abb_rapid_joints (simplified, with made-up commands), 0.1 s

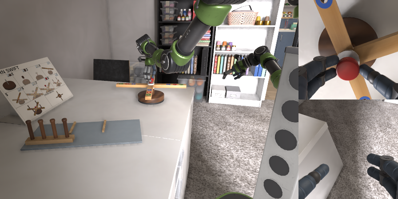R joints 31 -16 126 51 -82 63, 482 -330 146, 68 -18 -71, -26 -97 0, 59, tips 0 -39 145, 12 37 146, -12 37 146. L joints -6 39 64 31 -79 127, 720 103 142, -1 1 -100, 51 -86 -2, 32, tips 0 25 144, 12 -23 146, -12 -24 146. Torso joints 588. Base. Camera -390 728 511, 81 -45 -37, -49 -87 -1
T_ROB_R: MoveAbsJ [30.8,-16.3,126.1,50.9,-81.7,62.6], v10, fine, tool0;
T_ROB_R: g_MoveTo 59.4;
T_ROB_R: Set_thumb [0.0,-39.1,145.2];
T_ROB_R: Set_index [11.5,37.4,146.4];
T_ROB_R: Set_middle [-11.5,37.4,146.4];
T_ROB_L: MoveAbsJ [-5.6,39.0,64.2,31.2,-79.3,126.9], v10, fine, tool0;
T_ROB_L: g_MoveTo 31.5;
T_ROB_L: Set_thumb [0.0,25.0,144.1];
T_ROB_L: Set_index [11.5,-22.7,146.0];
T_ROB_L: Set_middle [-11.5,-24.5,146.4];
Set_torso [588.1];
Set_base [0.0,0.0,0.0];

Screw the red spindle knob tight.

T_ROB_R: MoveAbsJ [30.8,-16.3,126.1,50.9,-81.6,62.5], v10, fine, tool0;
T_ROB_R: g_MoveTo 60.1;
T_ROB_R: Set_thumb [0.0,-39.4,145.0];
T_ROB_R: Set_index [11.5,37.8,146.4];
T_ROB_R: Set_middle [-11.5,37.8,146.4];
T_ROB_L: MoveAbsJ [-8.9,34.2,72.5,9.8,-67.7,164.9], v1000, fine, tool0;
T_ROB_L: g_MoveTo 31.8;
T_ROB_L: Set_thumb [0.0,28.0,145.1];
T_ROB_L: Set_index [11.5,-22.1,145.8];
T_ROB_L: Set_middle [-11.5,-21.5,146.4];
